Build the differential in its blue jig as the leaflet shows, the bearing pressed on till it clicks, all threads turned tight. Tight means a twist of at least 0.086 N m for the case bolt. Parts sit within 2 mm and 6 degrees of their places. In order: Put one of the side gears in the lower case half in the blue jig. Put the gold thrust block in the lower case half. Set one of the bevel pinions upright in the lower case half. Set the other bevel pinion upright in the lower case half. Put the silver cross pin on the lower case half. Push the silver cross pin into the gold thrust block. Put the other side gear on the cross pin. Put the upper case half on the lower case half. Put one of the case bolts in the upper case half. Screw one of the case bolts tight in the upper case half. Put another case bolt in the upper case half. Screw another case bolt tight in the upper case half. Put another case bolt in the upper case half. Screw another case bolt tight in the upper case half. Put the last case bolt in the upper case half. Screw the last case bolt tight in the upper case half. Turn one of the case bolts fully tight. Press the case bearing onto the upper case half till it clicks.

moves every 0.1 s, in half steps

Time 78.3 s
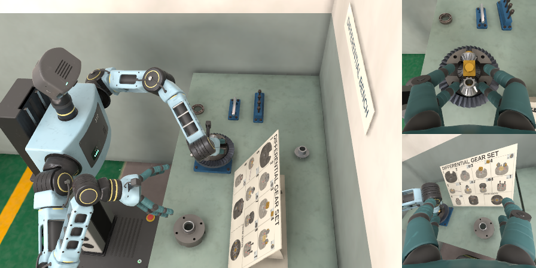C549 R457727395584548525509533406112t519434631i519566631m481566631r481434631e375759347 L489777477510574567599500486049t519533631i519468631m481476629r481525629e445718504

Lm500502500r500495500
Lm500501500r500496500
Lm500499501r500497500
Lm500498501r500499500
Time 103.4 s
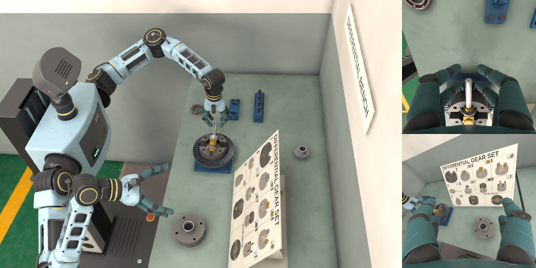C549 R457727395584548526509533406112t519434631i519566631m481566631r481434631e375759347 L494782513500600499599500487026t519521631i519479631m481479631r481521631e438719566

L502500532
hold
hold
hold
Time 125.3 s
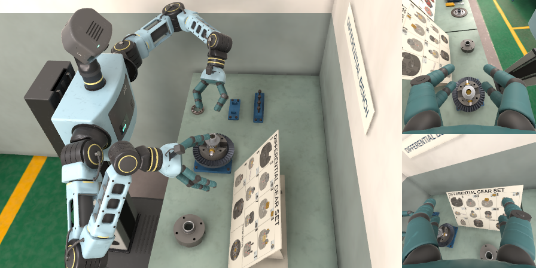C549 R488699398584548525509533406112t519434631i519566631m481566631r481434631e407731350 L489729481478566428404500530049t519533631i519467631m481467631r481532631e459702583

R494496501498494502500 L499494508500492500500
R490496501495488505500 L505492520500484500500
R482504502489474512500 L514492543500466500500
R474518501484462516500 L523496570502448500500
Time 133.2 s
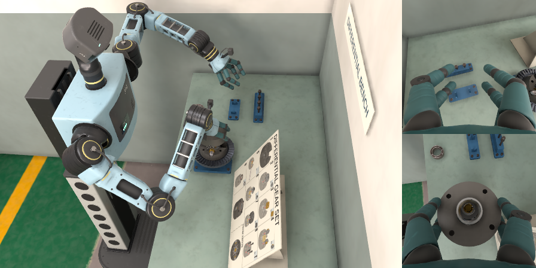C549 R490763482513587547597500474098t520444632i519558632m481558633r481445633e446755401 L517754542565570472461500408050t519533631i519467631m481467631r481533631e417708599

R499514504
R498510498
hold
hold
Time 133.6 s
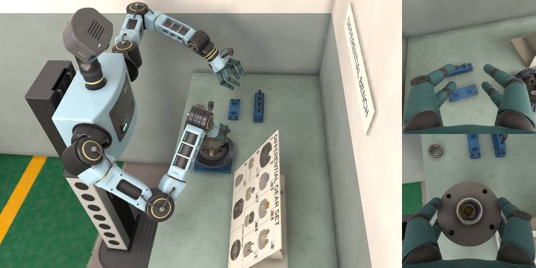C549 R490766482513587548597500474098t520444632i519558632m481558633r481445633e445755401 L517754542565570472461500408050t519533631i519467631m481467631r481533631e417708599

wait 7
R496490497
hold
hold
R494492497504500497500
R494494497506500497500
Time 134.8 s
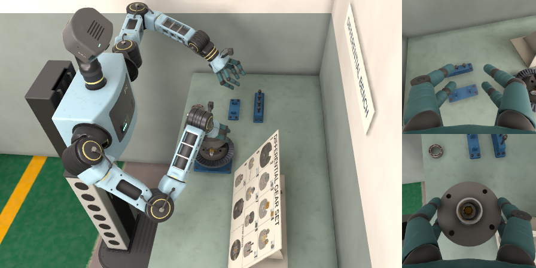C549 R490766482513587548597500474098t520444632i519558632m481558633r481445633e445756400 L517754542565570472461500408050t519533631i519467631m481467631r481533631e417708599

R493496495508500497500
R493498495510500497500
R493498495510500497500
R493496495512500496500
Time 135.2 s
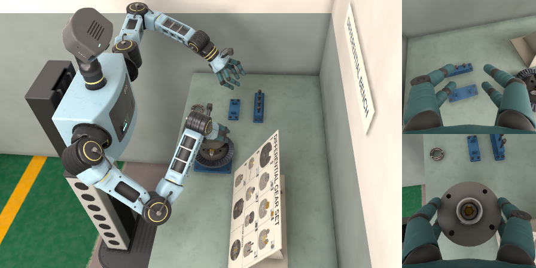C549 R490767482515584552597499474098t520444632i519558632m481558633r481445633e443757399 L517754542565570472461500408050t519533631i519467631m481467631r481533631e417708599

R493498495512500496500
R493498495512500496500
R494504497
R496508497
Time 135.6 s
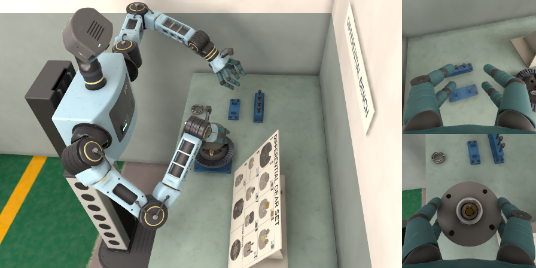C549 R489768482516581557597499474098t520444632i519558632m481558633r481445633e440759397 L517754542565570472461500408050t519533631i519467631m481467631r481533631e417708599

R496512497
R496512497
R496508497502500500500
R496508497
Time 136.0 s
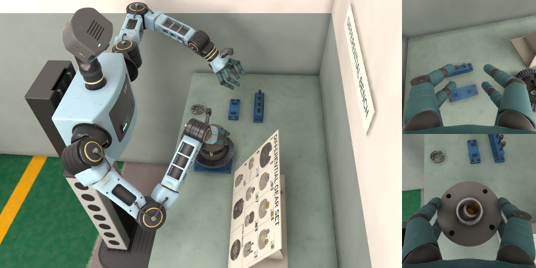C549 R489771482517580558597499474098t520444632i519558632m481558633r481445633e438760396 L517754542565570472461500408050t519533631i519467631m481467631r481533631e417708599

hold
hold
hold
R496496499
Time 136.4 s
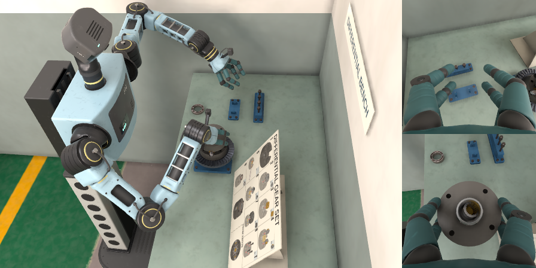C549 R489771482517580558597498474098t520444632i519558632m481558633r481445633e438760395 L517754542565570472461500408050t519533631i519467631m481467631r481533631e417708599

R496488499
R496478499
R496468497
R496464497e512494511
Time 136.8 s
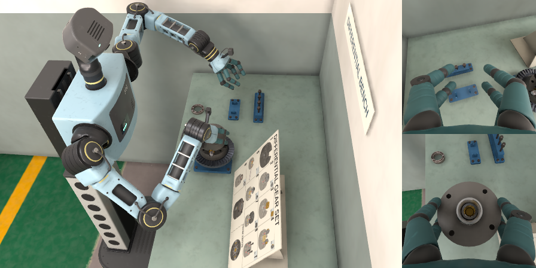C549 R489769482516580557597499474098t520444632i519558632m481558633r481445633e439759396 L517754542565570472461500408050t519533631i519467631m481467631r481533631e417708599

R496464497
hold
R498482498
hold
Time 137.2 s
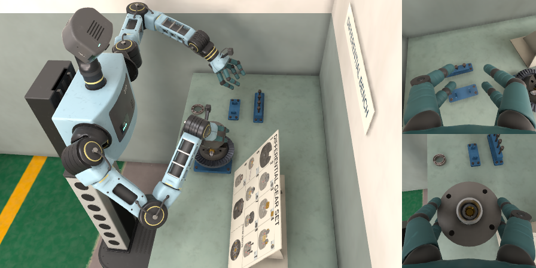C549 R489766482516580557597499474098t520444632i519558632m481558633r481445633e440759397 L517754542565570472461500408050t519533631i519467631m481467631r481533631e417708599

hold
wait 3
R496500497
R497508496500500498500
R497514496
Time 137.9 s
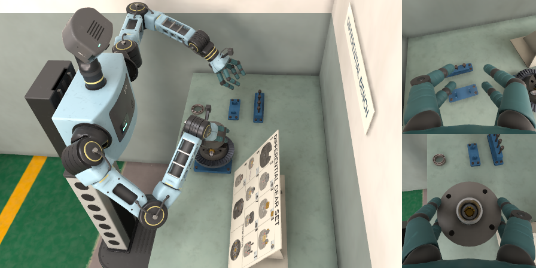C549 R489767482516580557597499474098t520444632i519558632m481558633r481445633e440759397 L517754542565570472461500408050t519533631i519467631m481467631r481533631e417708599

R497516496
R497514496
R496512497
R496510497
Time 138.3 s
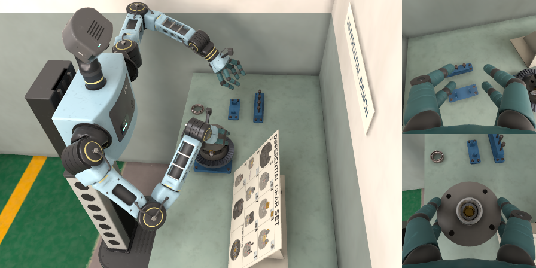C549 R489770482516580557597499474098t520444632i519558632m481558633r481445633e438760396 L517754542565570472461500408050t519533631i519467631m481467631r481533631e417708599

R496506497
hold
hold
hold
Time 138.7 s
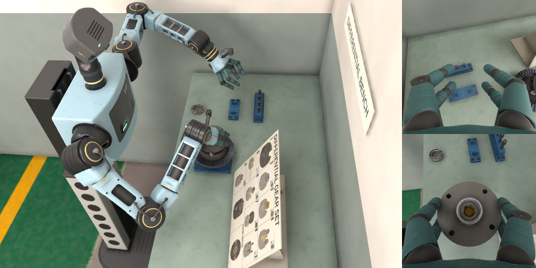C549 R489772482516580557597499474098t520444632i519558632m481558633r481445633e438760396 L517754542565570472461500408050t519533631i519467631m481467631r481533631e417708599

hold
R497500496
R497506496
R497512496
R497512496
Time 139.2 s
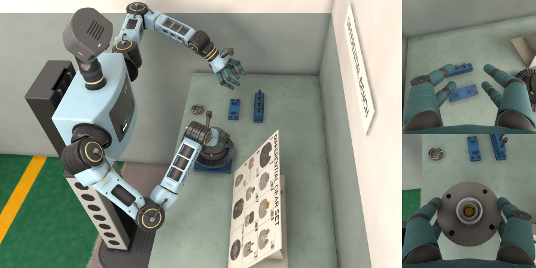C549 R489774482516580557597499474098t520444632i519558632m481558633r481445633e437761395 L517754542565570472461500408050t519533631i519467631m481467631r481533631e417708599

R496512497
R495508495
R495504495
hold
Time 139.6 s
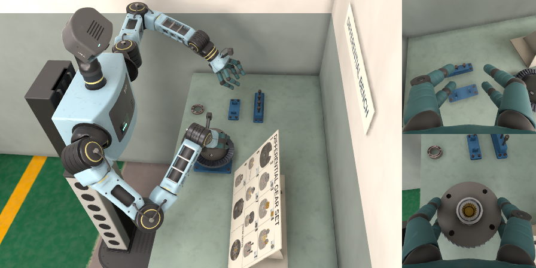C549 R489776482516580557597499474098t520444632i519558632m481558633r481445633e436761395 L517754543565570472461500408050t519533631i519467631m481467631r481533631e417708599

hold
R497500496
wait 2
R498506498t499526502i500458500m500458500r500540499
Rt500509502i500486503m500486503r500513502
Rt500499500i500501500m500501500r500499500
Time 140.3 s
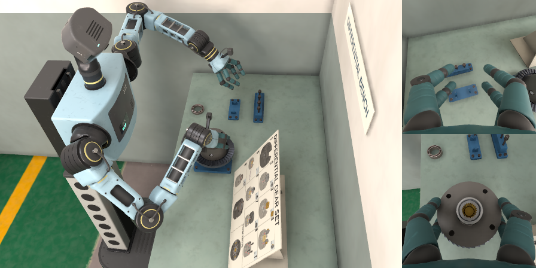C549 R489776482516580557597499474100t520443632i519559632m481559632r481445633e436761395 L517754542565570472461500408050t519533631i519467631m481467631r481533631e417708599

Rt500497500i500503500m500503500r500497500
Rt500496501r500496501
Ri500501501m500501501
Ri500500501
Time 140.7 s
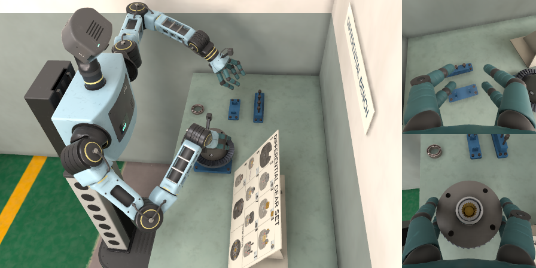C549 R489777482516580557597499474108t520438633i519563632m481562632r481439633e436761395 L517754542565570472461500408050t519533631i519467631m481467631r481533631e417708599

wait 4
Rm500499500
hold
R500500498r500501500
Rm500499500r500502500
Rt500500499i500498500
hold
R498500498
Rt499500500
R498498498i500499501r500502501 Lt500494500i500506500m500506500r500494500
R498488498 L502496498503496504500t500498500i500502500m500502500r500498500
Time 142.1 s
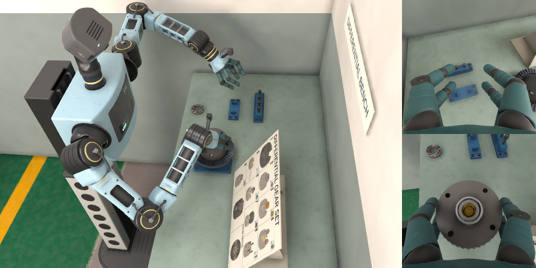C549 R489777482516580557597499474108t520438632i519562632m481562633r481440633e436761395 L517754542565570472461500408048t519532631i519468631m481468631r481532631e417708599

R498472498i500499501e509498509 L505494495503490510500t500493499i500511499m500511499r500489499
R498446498e520490511 L515494492507478521500t500495500i500505500m500505500r500495500
R499422494500502500500i500501500e528482512 L522498487510466533500i500505500
R499398474500504500500e534474501 L536510483510452547500t500496501i500504501m500504501r500496501
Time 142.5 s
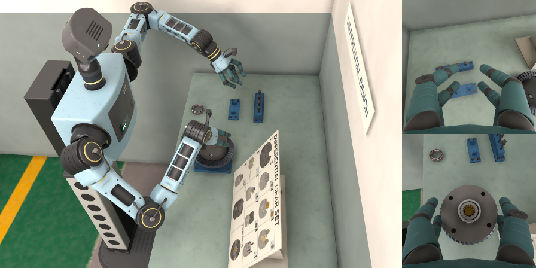C549 R489770482517580557596499474107t519438632i519562633m481562633r481440633e438760396 L519754542560577480470499405034t519525631i519475631m481475631r481525631e424707598

R501384447500508500500m500501500r500499500e532468486 L548526479510442557500t500498500i500502500m500502500r500499500
R502388409502512500500t500498500i500501499m500502500r500497499e519470461 L555548476507436564500t500493498i500510497m500510497r500490497
R502400377502516500500t500497499i500502498m500503499r500495498e500474439 L557566474505432566500t500499500i500501500m500501500r500499500
R502420352504522499500i500503498m500503499r500495498e478482424 L555588474499434565500t500494499i500510498m500509498r500490498
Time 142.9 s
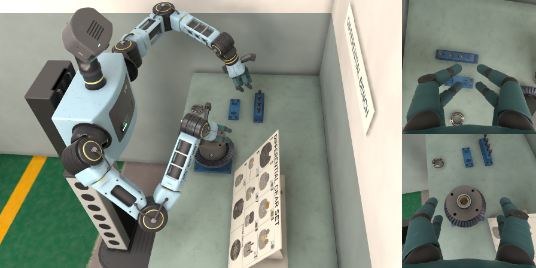C549 R490753471520580557595498468110t519436632i519563632m481563632r481439633e441756391 L527761540535594498502498400023t519520630i519481630m481481630r481519630e449706590

R501436340504528499500t499498499e461486416 L551602475494440561500t500502501i500498501m500498501r500502501
R500450335504534499500r500497499e445482402 L540606481492450549500t500495499i500508498m500508498r500493498
R502460330504538499500e431470390 L528598486493462535500t500502500i500496501m500496501r500504501
R501468328504544497500 L515576492495476521500t500501500
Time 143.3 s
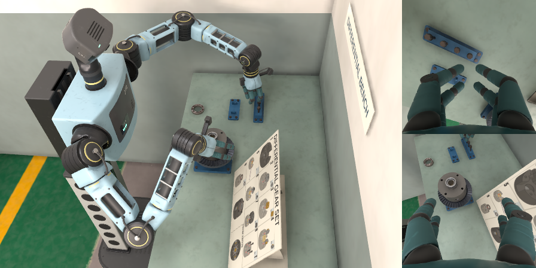C549 R491744445530578555588499453112t519435631i519565631m481565632r481435631e433753377 L534777536505600501531500405018t519518630i519484630m481484629r481516629e466710576

R501474326504548497500 L507552495495486511500t500503501
R501480326504554497500e399482427 L502530500m500497501
R501484326503556496500e400488447 L500514500
R503488326503562496500e402496463 L500506500500498500500
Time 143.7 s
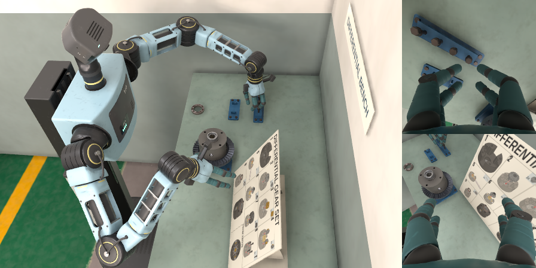C549 R492740418546576547572500430112t518435631i519565631m481565632r481434631e418750364 L535783536500600500537500407025t519521631i519480631m481479631r481521631e469712572

R503492328503566494500e410502478
R502496332503570494500e422508490 L498500500
R501500342501572494500e433512499
R502502363501566494500e448514505
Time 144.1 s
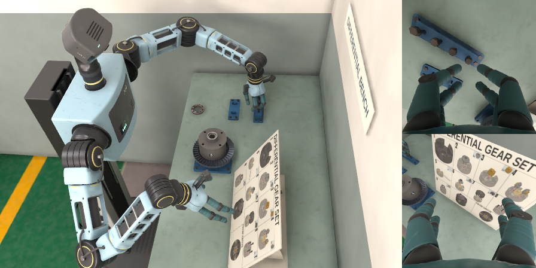C549 R493739391562573530543501410112t518435631i519565631m481565632r481434631e404751361 L535784536500600500538500407026t519521631i519480631m481479631r481521631e469712572

R501504385501560494500e463512507
R501504415499546494500e475510507
R498504442499534496500
R498502468
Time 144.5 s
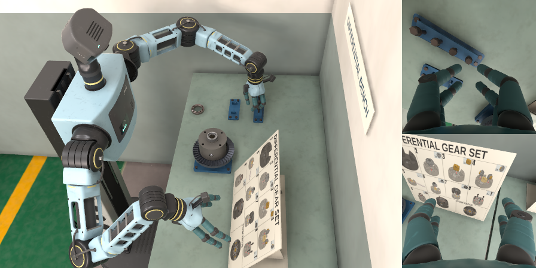C549 R494740376570570512517501401112t518434631i519565631m481565632r481434631e399753363 L535784536500600500538500407026t519521631i519480631m481479631r481521631e469712572

hold
hold
hold
hold
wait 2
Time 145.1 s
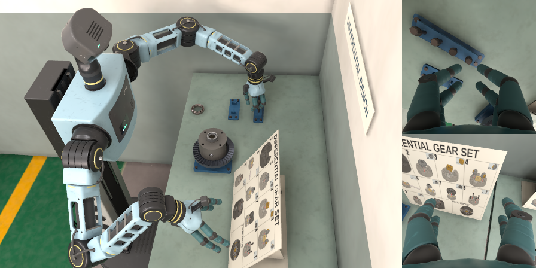C549 R493740374571570509513500401112t518434631i519565631m481565632r481434631e399753363 L535784536500600500538500407026t519521631i519480631m481479631r481521631e469712572

hold
hold
hold
R498498502
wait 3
L500506502500502500500
L503514504500504500500t500499500m500501500
L503526504t500495498i500507498m500507498r500494498
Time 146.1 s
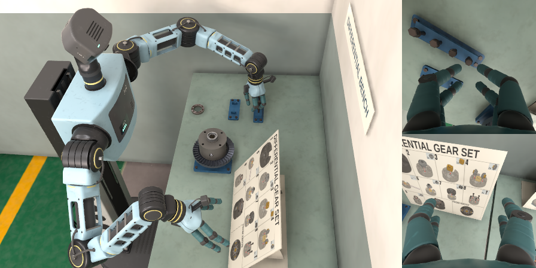C549 R493740374571570509513500401112t518434631i519565631m481565632r481434631e399753363 L535785536500600500537500407025t519521631i519480631m481479631r481521631e469713572

L503532504500504500500t500499500i500501500m500501500r500500501
L500532502t500494498i500509497m500509497r500491497
L500524502t500498501i500502501m500502501r500498501
L498514500t500497501i500502501m500503501r500497501
